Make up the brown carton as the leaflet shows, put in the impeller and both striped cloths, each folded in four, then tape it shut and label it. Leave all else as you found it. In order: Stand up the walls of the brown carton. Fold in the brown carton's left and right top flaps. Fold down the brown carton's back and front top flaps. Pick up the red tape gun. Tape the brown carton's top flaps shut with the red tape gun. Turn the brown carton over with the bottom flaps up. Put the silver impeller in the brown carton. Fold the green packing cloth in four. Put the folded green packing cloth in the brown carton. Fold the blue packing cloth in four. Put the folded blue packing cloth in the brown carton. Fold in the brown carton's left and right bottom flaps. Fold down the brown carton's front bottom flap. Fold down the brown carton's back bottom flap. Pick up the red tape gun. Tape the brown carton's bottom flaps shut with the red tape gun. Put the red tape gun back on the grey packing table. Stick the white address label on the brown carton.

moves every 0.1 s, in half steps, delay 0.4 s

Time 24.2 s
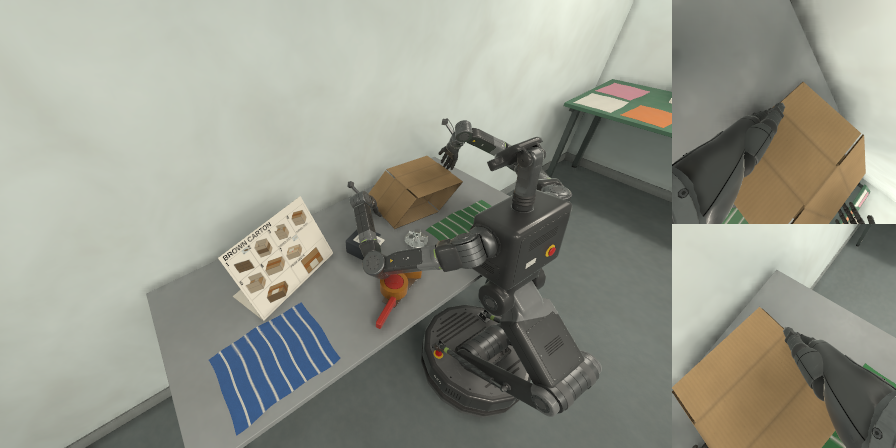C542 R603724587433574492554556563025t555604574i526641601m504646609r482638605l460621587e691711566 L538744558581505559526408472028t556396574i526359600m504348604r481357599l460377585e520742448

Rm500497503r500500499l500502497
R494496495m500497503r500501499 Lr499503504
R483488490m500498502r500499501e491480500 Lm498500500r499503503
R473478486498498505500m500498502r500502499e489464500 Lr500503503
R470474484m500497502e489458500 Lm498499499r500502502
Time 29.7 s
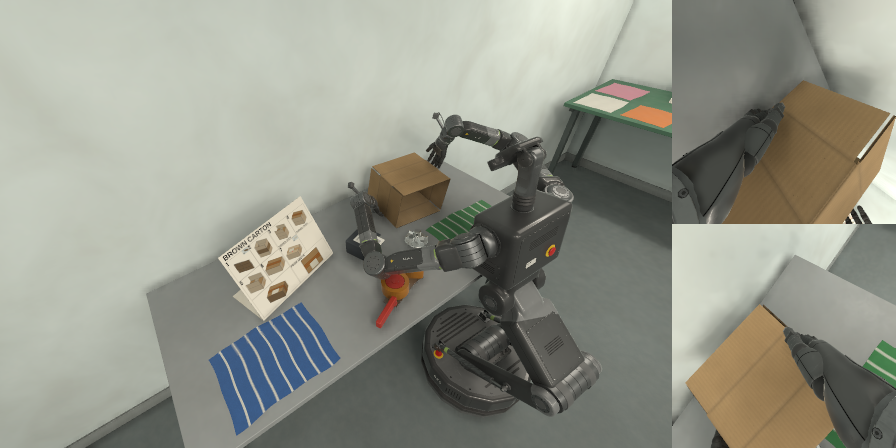C542 R585712579425565488546565560028t555604575i526640601m505654602r482645597l460623586e681694565 L540744558581502558523407471028t556396574i526359600m505347599r482356598l460377585e521743448

R545506518495500511500
R542508519495500511500
R542510519495498511500 Lm498497498
R535506514495498511500
R521504507
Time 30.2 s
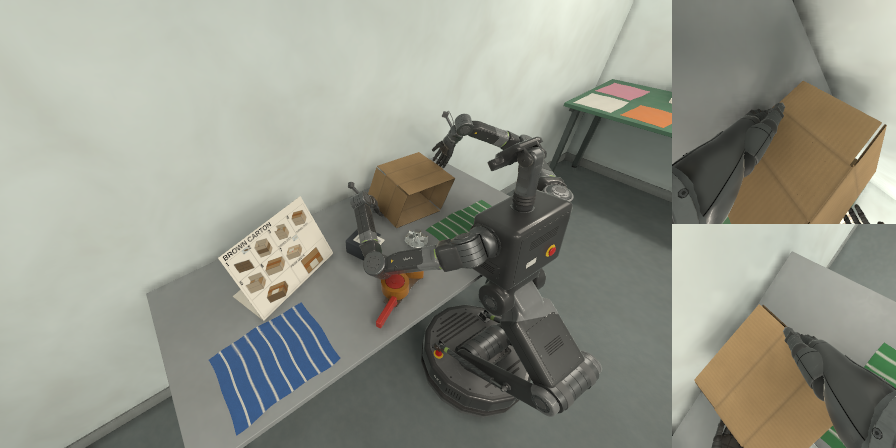C542 R594712582419557485540572557028t555604575i526641601m505654602r482645597l460622586e692698565 L540744558581502558523407471029t556396574i526359600m504347600r482355598l460377585e521743448

hold
Lm498498498
hold
hold
Lm498497497
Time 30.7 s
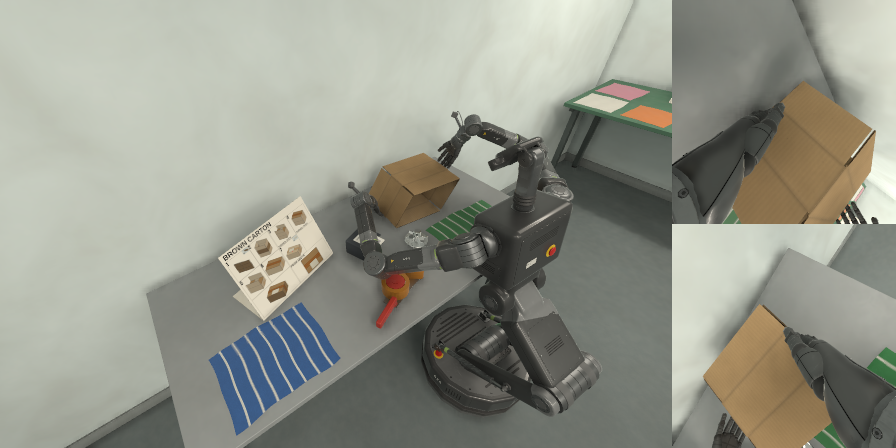C542 R601714586415550483534576555028t555604575i526641601m505654602r482645597l461622587e703703564 L540744558581503558524407471029t556396574i526359600m504346601r482355597l460377585e521743448

Lr501500500
Lm498497496
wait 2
R499498497 L501504498r499500500
R499500497e499494497 L503506499m498496494e503494499
Re502490496 Le505488498
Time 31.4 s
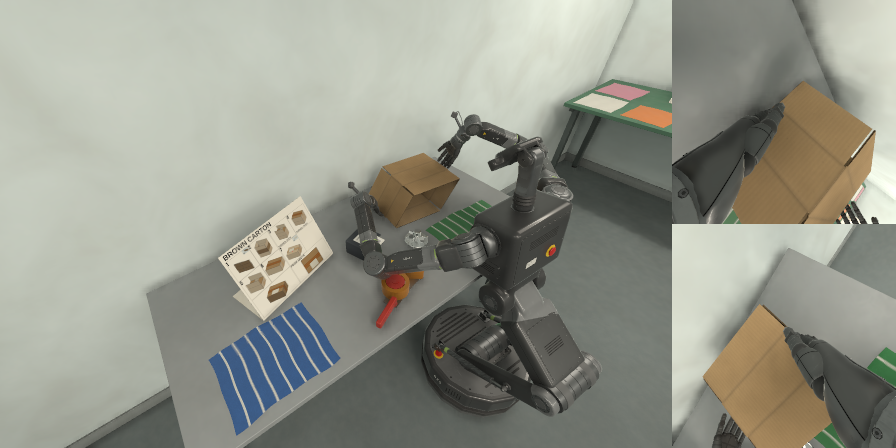C542 R601714586416551483534576555028t555604575i526641601m505654602r482645597l461622587e703703564 L540744558581502558524407471028t556396574i526359600m504347603r483355597l460377585e521743448

R500500500r500501499e505486494 Lr499499499e510482498
Rm499499501r500499500e504484491 Lm498495493e514482498
Rr500500499e507478490 Le518476499
Rr500499500e508474488 Lm499495492e521474498
Re508472488 Lm499495492e521470498
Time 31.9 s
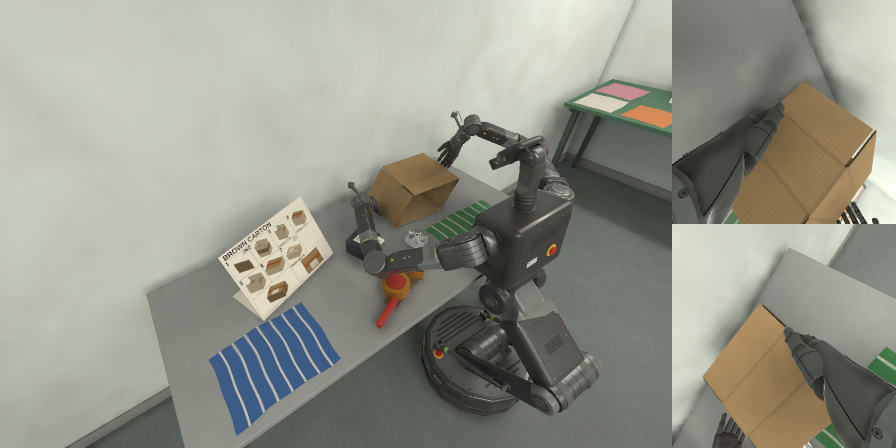C542 R601714586416551483534576555028t555604575i526641601m505654602r482646597l461622587e703702564 L540744558581503558524407471028t556396574i526359600m504348604r483356598l460377585e521742448

Rm500499500e506472487 Lm499495492r499499499e522468501
Re506472487 Lm499495491e522468501
R501500498m501499500e506472487 Lm499495490e522468501
Rm501498502e505472489 L501506498m499494489r499499499e519468502
R501498498m501499501e504474491 Lm499493487e518472504
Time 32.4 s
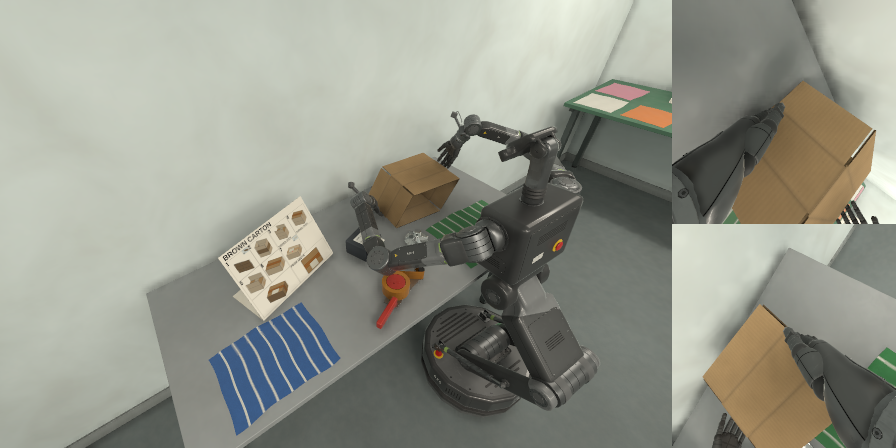C542 R601714586416551483534576555028t555604575i526641600m504653602r482645597l461622587e705696561 L540744558581502558523407471028t556396574i526359600m504347603r482355598l460377585e524735447

Re501478492 Lm499495491r500500499e516476503
R501496498m500499501e501482494 L499506497r500501500e514480502
Rm500500501e500484496 L499504497e510484502
Lm498495495e507490503
Rm501499502 Lr500501501
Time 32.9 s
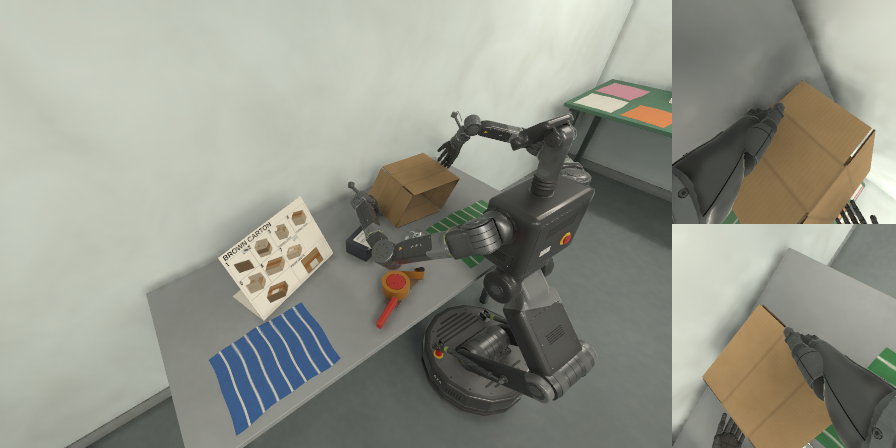C542 R601714586415551483534576555028t555604575i526641600m504652602r482645597l461622587e706689559 L540744558582502558523407471029t556396574i526359600m504345598r482354597l460377585e529727447

Rm501500501 Lm498495496r500500501
Lm498496496
Lm498496496
Rm500501499l499501498 Lm498496496
Rm499500500 L501504498i500500499m498496496
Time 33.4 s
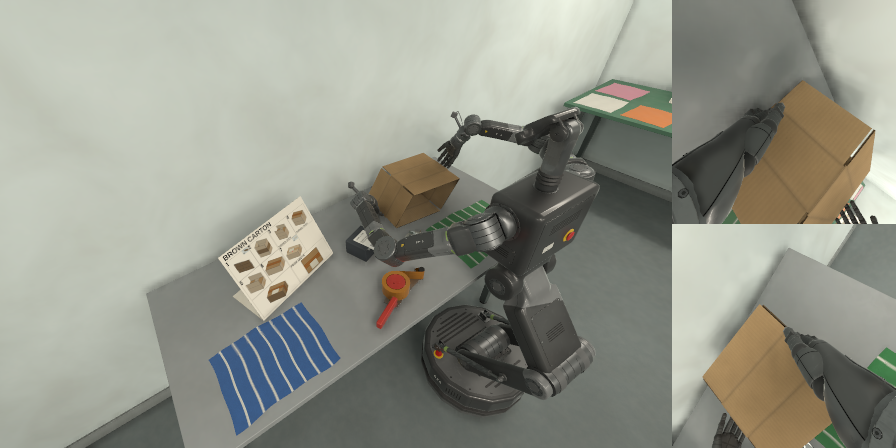C542 R601714586416551483534576555028t555604575i526641600m505653602r482645597l461622586e707686557 L540744558581502558523407471029t556396574i526359600m505346598r482355597l460377585e531723447

R495496496501500498500m500500499l499502497 L503502499m498496496
R490496493502500495500m500501499l500502497 L504498500m498497498
R486494492504500491500 L512496503502502496500i501496495m498498499
R488490492506500487500m500499501r500501500 L520496505503502493500m499497497r500499499
R490490493507502485500 L525498507505500489500r500501500
R490490493507502485500m500498502r500499502 L529498509505500489500m499499498
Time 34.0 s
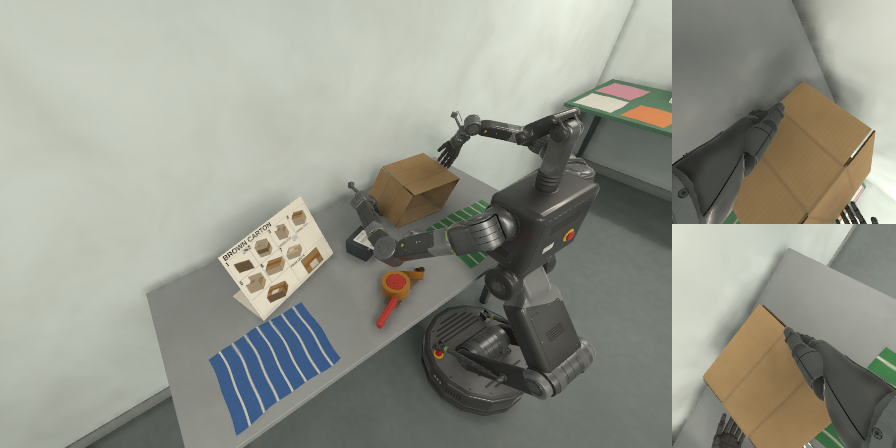C542 R601714586416551483535576555029t555604575i526641600m504654602r482645597l460621587e706686558 L540744558581503558524407471028t556396574i526361602m504346600r482355598l460377585e531723447

R490492493506500487500m500499501 L529500509504500486500i500497496
R488494492506498487500r500499501 L530498511504500486500m497501500r500501502
R488496492507500485500m500499501r500499501 L530498511507500485500m498499497r500501502
R486496492507500485500 L530498511507500485500m498502501
R481500489509500484500r500499500 L534498513507500484500m499498496
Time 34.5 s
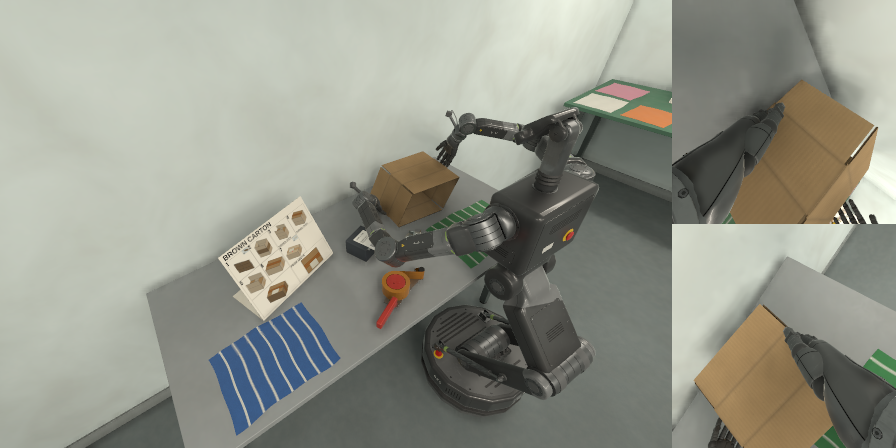C542 R598713585421560486543569558029t555604575i526641600m504654601r482646596l461621587e700683559 L543743560581498558520407469030t556396574i527359601m505344599r482354596l460377585e532725448

R473508486508500482500r500500499 L537498515509500480500m499501500
R470514484508500482500r500499500 L535498514509500480500m500497494
R472514485507500485500r500499501l500501499 L526498510507500484500m500501500
R475514487507500490500r500501500l499502498 L517498506506500487500m500497494r500500499
R478516486504500491500 L515498505507500490500m501501499
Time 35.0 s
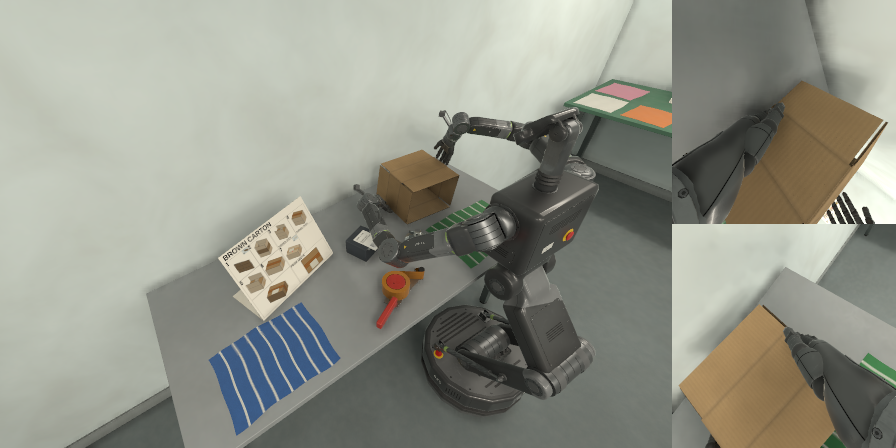C542 R595713583429570489550560562028t555604575i526641600m504654602r482645597l461621587e692679559 L550743563580487558510407465028t556396574i526359601m503347603r482355598l460377585e536729450

R483512488502500495500r500499501l500500499 L512498503m501497494
Rm500498502l500500499 L508498501502500496500m501501498
R499500497 Lm501497492r500500501
R503498499500500500500l500500499 Lm501497493r500499500
Lm500498497r500500501
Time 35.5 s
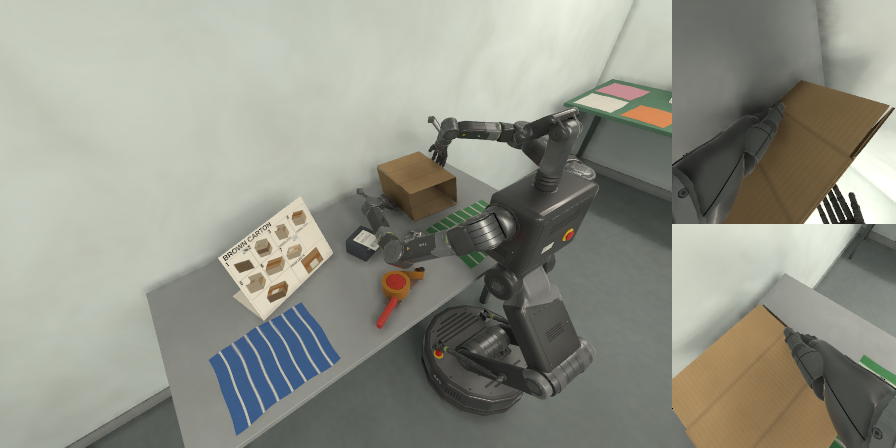C542 R588717580439579494557550565029t555604575i526641600m504654601r482646596l460622586e681677558 L555743565578474557498408460029t556396574i526359601m503346602r482355597l460377585e541733451

R499500497m500499502l500500499 L503498499501500498500m500500501r500501502
R492508494501500498500l499504495 L504500500502500496500m500500502r500501501
R483516490502500495500l499504495 L506500501502500495500m500500502r499500500
R479520488503500493500m499500500 L508500501503500493500m499501502r499501501
R477520488503500493500m499498501 L508500501504500491500m499501502r500501501
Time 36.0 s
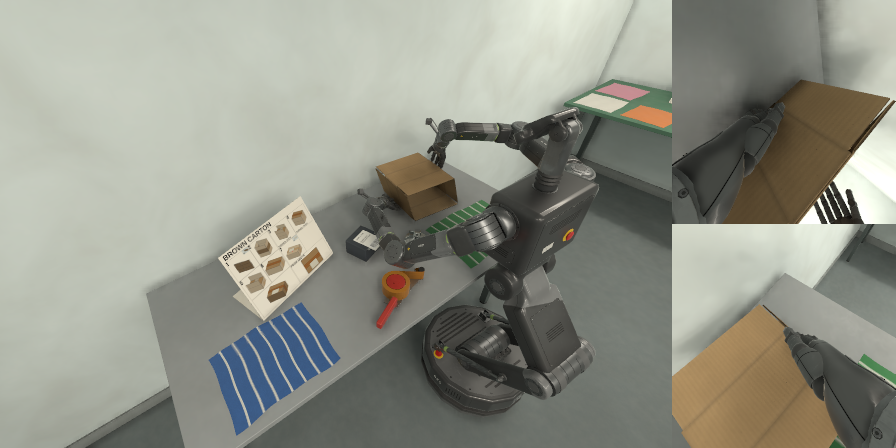C542 R587718580440580494558549565028t555604575i526641600m504653602r482645597l461619590e679677558 L556743566578472557497409459029t556396574i526359601m505345597r483354596l460377585e541733452

R479520488502500495500 Lr500501500
R477522488502500495500m500499501 L504496500504502495500m500501501r500501501
R477522488502500495500m500499502 L501496498504500495500r500500499
R477522488505500494500i500500499r500499501 L501496498503500493500r500499498
R479522488504500495500m500499501r500500501 L499498497r500499498
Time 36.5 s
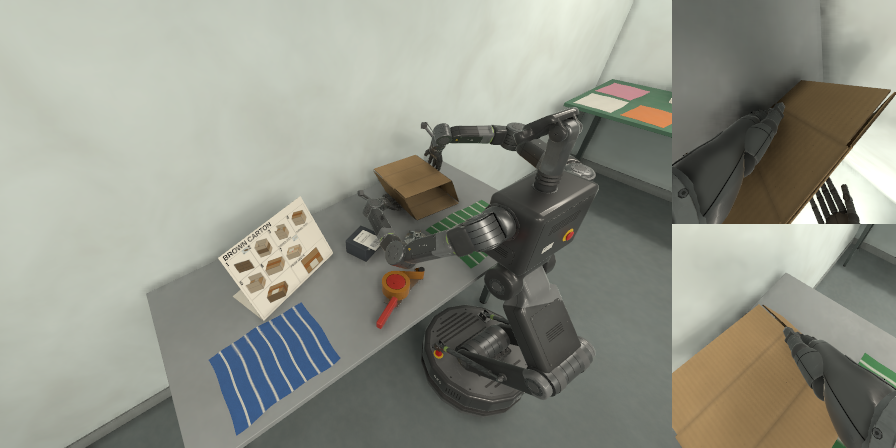C542 R583722578443582495560545566028t555604575i526641600m504653602r482645597l461620589e673678557 L557743566576468556493410458029t556396574i526359601m504346601r482355598l460377585e543735452

R479522488502500495500i500500499 L499496497502500495500r500499497
R481522489502500496500i501504495 L499498497504500495500r500499497
R483522490502500496500m501499501 L499498497502500495500i500497496r500498495
R490514493r500498501 Lr500497494
Li501498496r500497494
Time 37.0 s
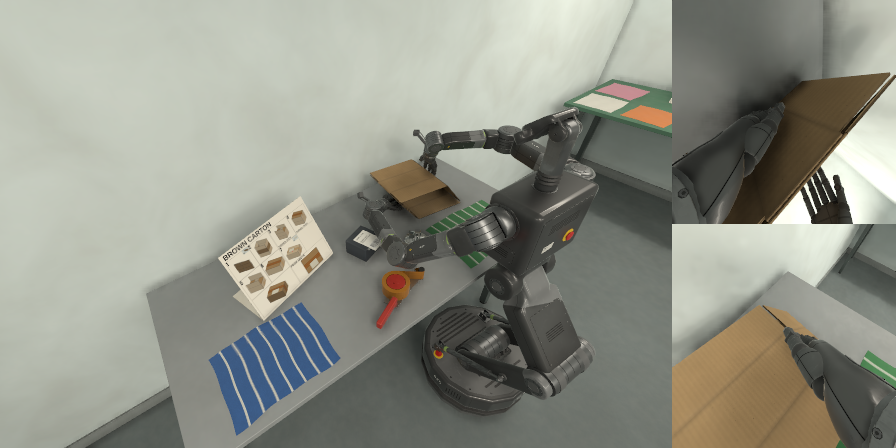C542 R578728576448585498562540567027t555604575i526639602m504653602r482645597l461620589e665680555 L557743566575463555489411456028t556396574i526359600m504347602r482356599l460377585e544736453

Ri500503496r500499501 Li501498497m500501502r500499499
Rr500499501 Li501499497m500501502r500499499
Li501499497
Li501499496r500502503
Rm500498502r500498502 Lr500501502
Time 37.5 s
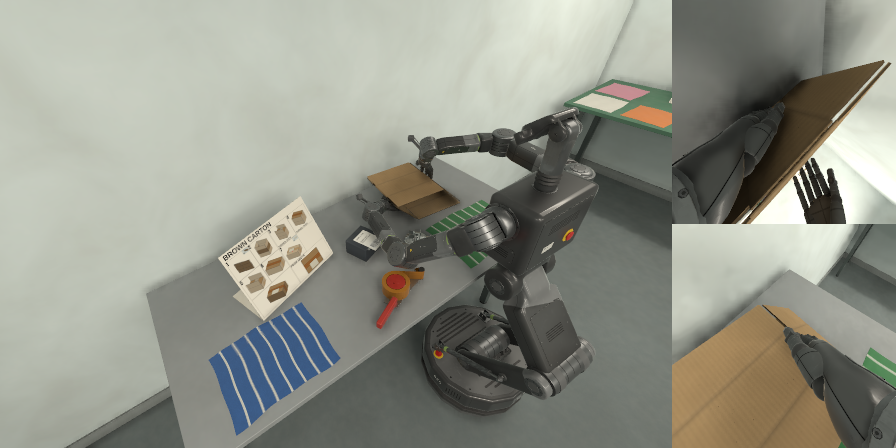C542 R574732574451587499564537568028t555604575i527640601m505654601r482645597l461620588e660681553 L556744566574461555486412455030t556396574i526357598m504346601r482354594l460377585e545736453

Lr500502503
Rr500498503 Li500501501m500503503r500501502
Rm499498503 Li500499501
Li500500502m500503504r500502502
R510490502498500504500m499498502 Li500501502r500502503
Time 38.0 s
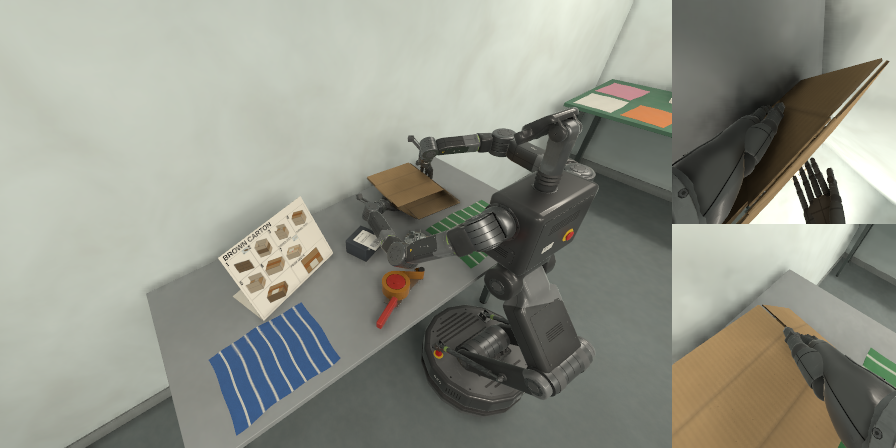C542 R574732574451587499564537568028t555604575i526640601m505654601r483645597l461621588e660681553 L556743566574461555487412455031t556396574i527356595m504345600r482354595l460377585e545736453

R521480507497500507500 Lm500504504r500502503
R532470512495500511500r499499501 Lm500502503
R537464515495500511500m500501500r500501499 Lm500502502r500501501
R539464515495500511500m500501499 L503498499r500500499
R537464515496500509500m500501499r500501499 Lm501506506
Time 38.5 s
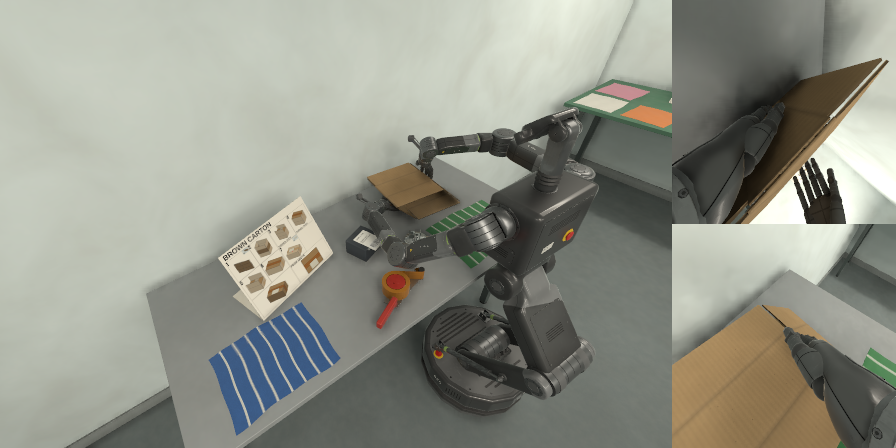C542 R575732574451587499564537568028t555604575i526640601m504653603r483645598l461621588e661681553 L556744566574461555487412455031t556396574i527356596m504345601r482354596l460377585e545736453

R537468515495500511500 Lm501500499
R539470515495500511500 Lm501498496
R543472517494500513500m501502496 Lm500496494
R543472517494500513500m501500500 Lm500496494
R541474516494500513500
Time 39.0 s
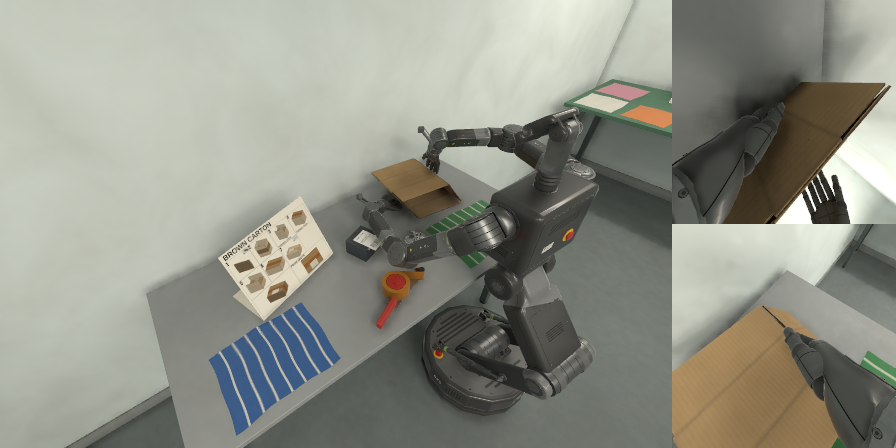C542 R582724577444582496560545566027t555604575i526641601m504652605r482645598l461621588e672679557 L556743566574461555486412455028t556396574i527356596m504351607r482356598l460377585e545736453

R541474516494500513500
R540476518494500513500m500500499
R541480516494498513500
R539484515494498513500m500500499
R539484515494500513500m500505494
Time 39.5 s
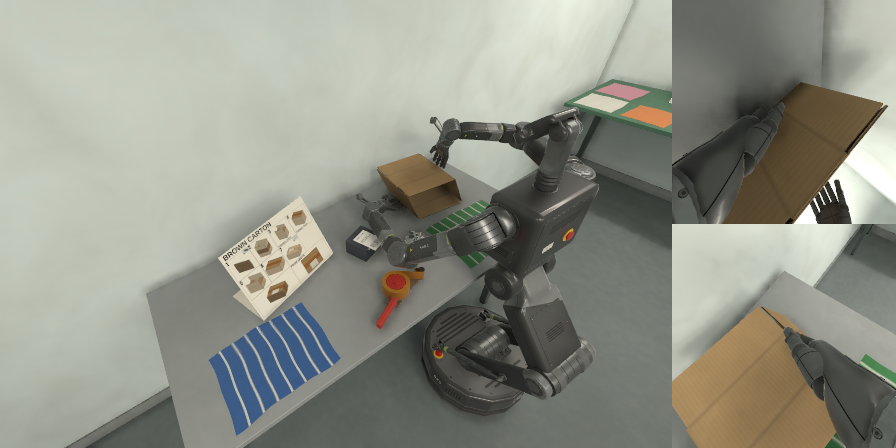C542 R591718581436576492555553564026t555604575i526641601m505650606r482645598l460621588e685678559 L556743566574460555486412455028t556396574i527356596m505350607r482355597l460377585e545736453

R541484516494500513500
R541484516494500513500
R541486516494500513500
R539488515494500513500
R539492515494500513500
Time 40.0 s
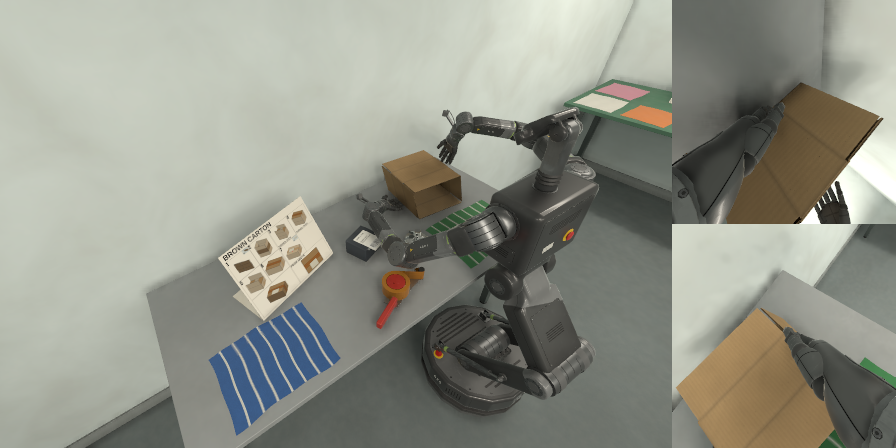C542 R601713586428568488549562561025t555604575i526641601m505647609r482645598l460621588e698680559 L556743566574460555486412455028t556396574i527356596m505350607r482355597l460377585e545736453

R539492515493500515500l500500499
R530492511495500511500
hold
Rl499503496
R499498497
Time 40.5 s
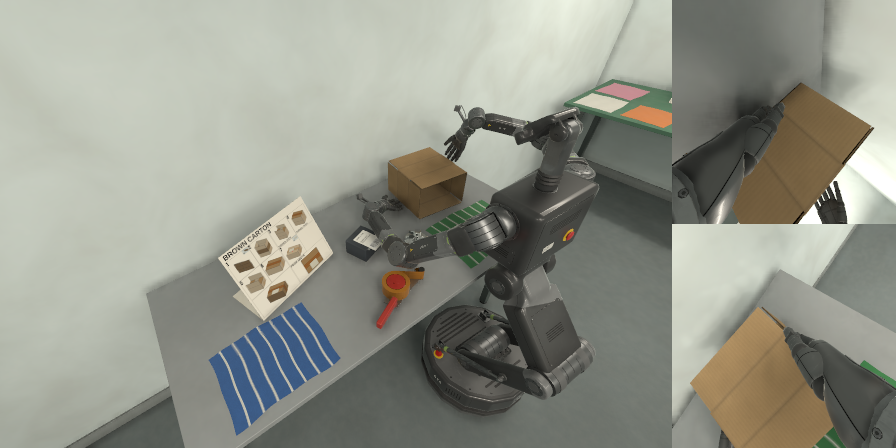C542 R610710590421559485542570558026t555604575i526641601m505650607r482645598l460621587e710682557 L556743566574461555486412455028t556396574i527356596m505350607r482355597l460377585e545736453

hold
R501498498497500501500m500504495 L501494498499500502500
R504500506487500501500 L503484503492504507500
R507502514474502499500 L505472509486506516500
R509504519469502497500m499500500 L507466514483508519500
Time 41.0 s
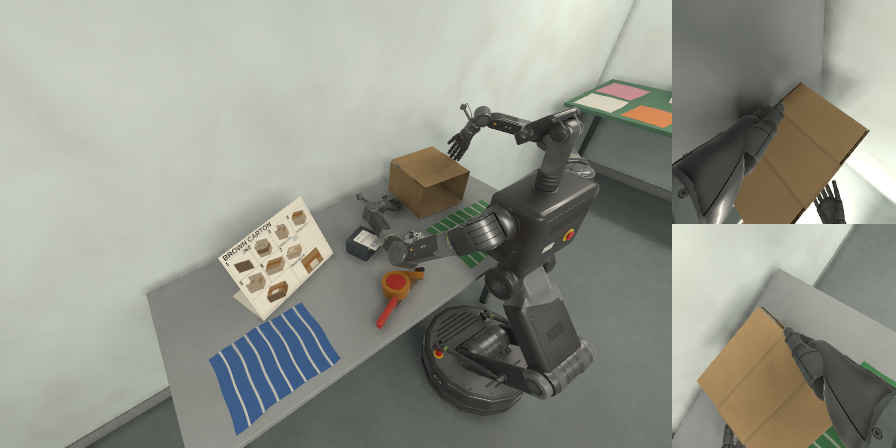C542 R614709592418555484538573556026t555604575i527641600m505650606r482645598l461620589e714683556 L556743566574461555486412455028t556396574i527356596m505350607r482355597l460377585e545736453

R509504519468502499500 L508466512480508520500
R511506520468500499500 L509466513480508520500
R511508520468500499500m500500499 L508466512480508520500
R511508520468500499500 L508468512480508520500
R510510518470502498500m500500499 L509470513480508520500
